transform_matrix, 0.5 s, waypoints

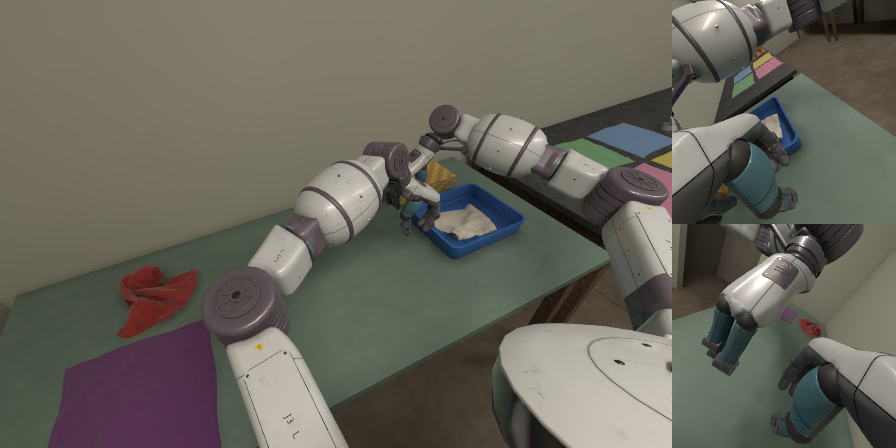R 796 -381 174, 2 7 -100, 18 98 7, 36, tips 21 30 153, 30 86 155, 6 86 154. L 685 -321 175, 1 7 -100, 17 98 7, 35, tips 21 -30 153, 30 -86 155, 6 -86 154. Base. Camera 242 222 773, 64 -41 -65, -57 -82 -5
right matrix: -0.984 0.178 0.017 0.796 0.179 0.981 0.070 -0.381 -0.004 0.072 -0.997 0.174; gripper: 0.036; thumb: 0.021 0.030 0.153; index: 0.030 0.086 0.155; middle: 0.006 0.086 0.154
left matrix: -0.985 0.171 0.012 0.685 0.171 0.983 0.073 -0.321 0.001 0.074 -0.997 0.175; gripper: 0.035; thumb: 0.021 -0.030 0.153; index: 0.030 -0.086 0.155; middle: 0.006 -0.086 0.154
base: 0.000 0.000 0.000

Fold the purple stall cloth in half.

right matrix: -0.960 0.278 0.015 0.793 0.278 0.959 0.061 -0.347 0.003 0.063 -0.998 0.176; gripper: 0.055; thumb: 0.021 0.019 0.153; index: 0.030 0.097 0.155; middle: 0.006 0.097 0.154
left matrix: -0.996 0.093 0.006 0.690 0.093 0.993 0.067 -0.274 0.000 0.068 -0.998 0.175; gripper: 0.052; thumb: 0.021 -0.021 0.153; index: 0.030 -0.095 0.155; middle: 0.006 -0.096 0.154
